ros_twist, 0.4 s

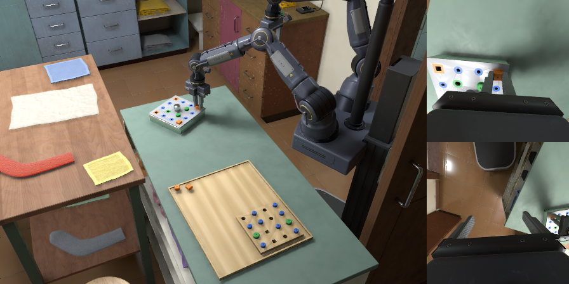R 445 -2 309, 0 0 -100, 0 100 0, 110. L 599 321 64, 0 0 -100, -100 -10 0, 19. Base. Camera -536 1451 1157, 52 -57 -64, -74 -67 -1

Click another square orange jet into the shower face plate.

right_twist: {linear: {x: -0.001, y: -0.002, z: 0.001}, angular: {x: 0.00, y: 0.00, z: 0.00}}
right_gripper: {position: 0.110}
left_twist: {linear: {x: -0.001, y: 0.000, z: -0.041}, angular: {x: 0.00, y: 0.00, z: 0.00}}
left_gripper: {position: 0.000}
cmd_vel: {linear: {x: 0.000, y: 0.000}, angular: {z: 0.000}}
